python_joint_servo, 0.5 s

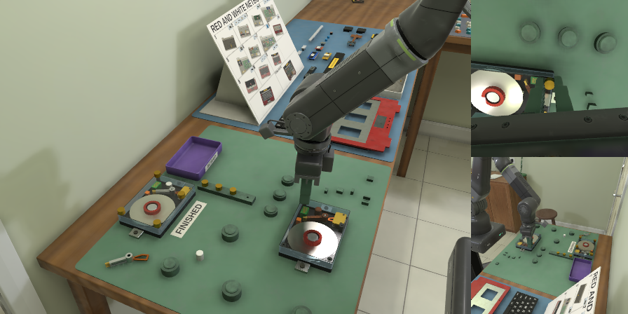R joints 1 35 103 0 42 167, 471 -68 43, 0 0 -100, 22 -98 0, 13. Torso joints 409. Base. Camera 320 574 616, 35 -73 -59, -91 -42 -2
arm.servo_j([0.010, 0.610, 1.797, 0.007, 0.730, 2.907])
arm.gripper.move(0.013)
torso.move(0.409)
base.move(0.000, 0.000, 0.000)

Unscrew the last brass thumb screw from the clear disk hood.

arm.servo_j([0.007, 0.611, 1.798, -0.002, 0.728, 1.813])
arm.gripper.move(0.000)
